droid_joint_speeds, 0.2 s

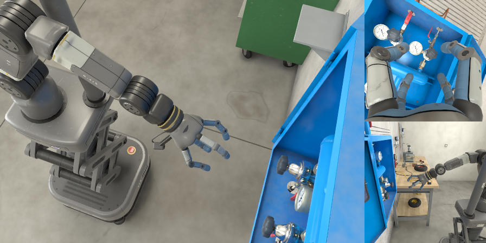R joints -86 20 97 2 8 -77, 62 569 1144, 6 82 -57, -95 23 23, 71, tips 0 -43 123, 42 0 123, 0 42 123, -42 0 123. Torso joints 253. Camera 341 578 1851, -42 -14 -90, -34 94 1

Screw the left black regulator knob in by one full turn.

[-0.12, 0.67, -0.11, -0.34, -1.34, 1.31, 0.41, 0.000, 0.000, 0.000, 0.000, 0.000, 0.000, 0.000, 0.000, 0.000, 0.000, 0.000, 0.000, 0.000]
